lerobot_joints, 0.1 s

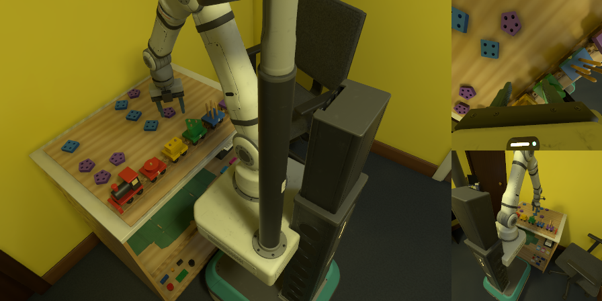R joints 6 18 124 0 38 34, 475 -43 891, 0 0 -100, -64 -77 0, 64. Torso joints 444. Base. Camera -268 459 1620, 47 -48 -74, -77 -63 -9
{"j1.pos": 5.9, "j2.pos": 18.0, "j3.pos": 124.0, "j4.pos": -0.2, "j5.pos": 38.0, "j6.pos": 34.2, "grip.pos": 58, "t1.pos": 444.0, "forward.pos": 0.0, "left.pos": 0.0, "turn_left.pos": 0.0}

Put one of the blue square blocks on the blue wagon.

{"j1.pos": 3.6, "j2.pos": 25.8, "j3.pos": 115.4, "j4.pos": -0.2, "j5.pos": 38.9, "j6.pos": 43.0, "grip.pos": 58, "t1.pos": 444.0, "forward.pos": 0.0, "left.pos": 0.0, "turn_left.pos": 0.0}
